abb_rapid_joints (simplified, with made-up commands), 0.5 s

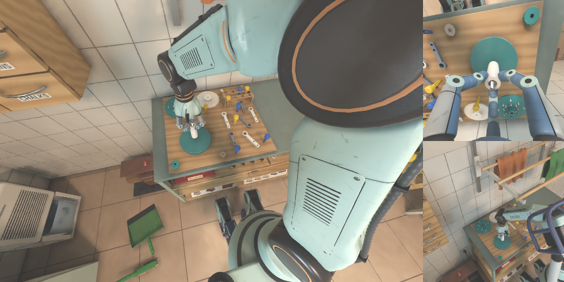R joints -26 11 102 -6 59 -23, 400 186 131, -4 -2 -100, 62 78 -4, 21, tips 0 -19 146, 16 9 146, -16 9 146. Torso joints 124. Base. Camera 53 194 596, 48 -12 -87, -25 -97 0
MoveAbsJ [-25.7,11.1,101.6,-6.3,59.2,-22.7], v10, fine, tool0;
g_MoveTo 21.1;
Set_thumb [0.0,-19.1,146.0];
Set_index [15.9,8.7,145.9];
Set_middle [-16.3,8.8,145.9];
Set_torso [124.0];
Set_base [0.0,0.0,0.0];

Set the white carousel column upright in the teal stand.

MoveAbsJ [-25.8,11.0,102.3,-6.7,58.3,-22.3], v10, fine, tool0;
g_MoveTo 6.4;
Set_thumb [0.0,-6.6,140.3];
Set_index [2.0,-0.7,138.0];
Set_middle [-2.9,-1.1,138.7];
